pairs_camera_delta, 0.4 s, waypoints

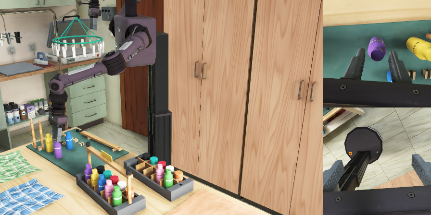R -435 -507 2156, -8 97 25, -39 -26 89, 110. L -518 150 1672, -12 96 24, -63 -26 73, 38. Base. Camera 827, 0 -94 -34

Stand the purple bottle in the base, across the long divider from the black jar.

R: position x=+0 y=+0 z=+0 | L: position x=+0 y=+15 z=+6 rotation rx=-0.1 ry=+0.0 rz=+0.1 | base forward=+0 left=+0 turn_left=+0.0
